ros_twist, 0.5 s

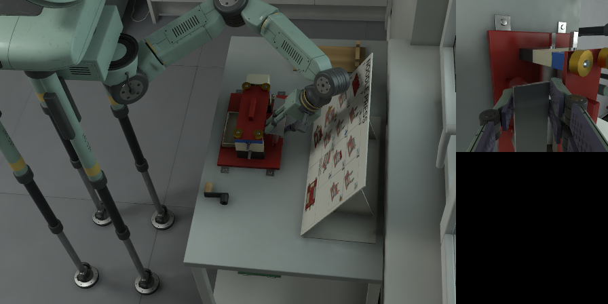R 649 -37 97, -59 0 -81, -81 1 59, 37. Base. Camera 840 -1179 1560, -17 57 -80, 98 15 -11

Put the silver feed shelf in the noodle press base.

twist: {linear: {x: -0.005, y: 0.000, z: -0.013}, angular: {x: 0.02, y: -0.06, z: 0.00}}
gripper: {position: 0.027}
cmd_vel: {linear: {x: 0.000, y: 0.000}, angular: {z: 0.000}}
